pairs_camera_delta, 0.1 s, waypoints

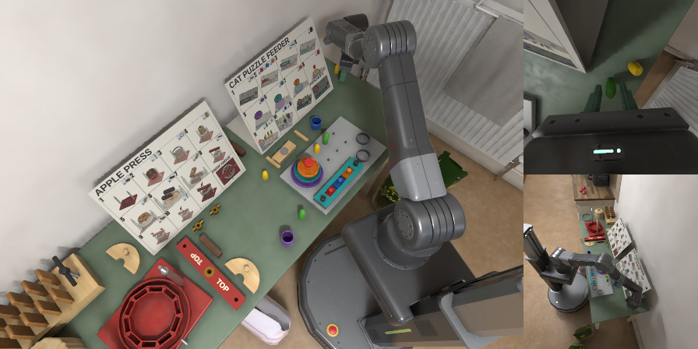R 325 -399 1343, 3 46 89, 28 -86 43, 33. Base. Camera 1068, -3 -45 -89

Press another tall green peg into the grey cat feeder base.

position x=+0 y=+4 z=+8 rotation rx=+0.2 ry=-0.1 rz=+0.0 grip=-33
